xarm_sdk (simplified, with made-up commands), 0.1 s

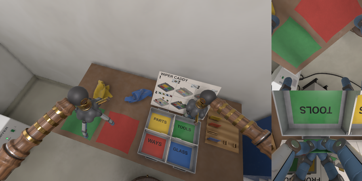R 756 -29 116, 0 0 -100, 70 72 0, 2, tips 0 -10 178, 11 0 177, -1 11 178, -11 1 178. L 486 537 278, 0 0 -100, 2 -100 -1, 195, tips 0 110 179, 110 0 179, 0 -110 179, -110 0 179. Base. Camera 315 229 1090, 45 15 -88, 32 -95 0
right.set_servo_cartesian([756.3, -29.0, 115.7, -179.9, -0.1, 135.8])
right.set_gripper_position(7)
right.move_thumb(0.0, -10.0, 177.9)
right.move_index(10.5, -0.2, 177.1)
right.move_middle(-0.6, 11.3, 177.9)
right.move_ring(-11.2, 1.3, 177.8)
left.set_servo_cartesian([485.9, 536.7, 278.2, -179.7, 0.2, 1.0])
left.set_gripper_position(850)
left.move_thumb(0.0, 109.7, 178.9)
left.move_index(109.8, 0.0, 178.8)
left.move_middle(0.0, -109.8, 178.8)
left.move_ring(-109.8, 0.0, 178.8)
base.move(0.0, 0.0, 0.0)

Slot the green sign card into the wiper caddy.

right.set_servo_cartesian([755.7, -29.2, 113.8, -180.1, 0.0, 135.8])
right.set_gripper_position(0)
right.move_thumb(-1.0, 17.0, 157.9)
right.move_index(-24.5, 1.8, 149.1)
right.move_middle(2.4, -27.7, 145.9)
right.move_ring(26.8, -4.7, 145.8)
left.set_servo_cartesian([485.8, 536.8, 277.9, -179.7, 0.2, 1.0])
